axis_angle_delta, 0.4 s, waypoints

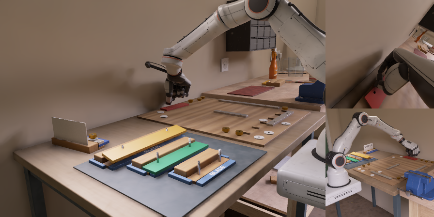R 831 -120 18, 23 -2 -97, 36 -93 10, 0, tips 24 56 154, 27 74 156, 10 62 97, -14 58 86, -31 57 78. Camera -38 858 317, 67 -71 -24, -73 -68 -4

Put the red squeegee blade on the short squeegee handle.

position: -0.1 -0.1 -0.8; rotation: -0.55 -0.57 0.62 0.3; thumb: 0.0 0.2 0.0; index: 0.0 -0.2 0.0; middle: 0.0 0.0 0.0; ring: 0.1 0.0 0.1; little: 0.1 0.0 0.0
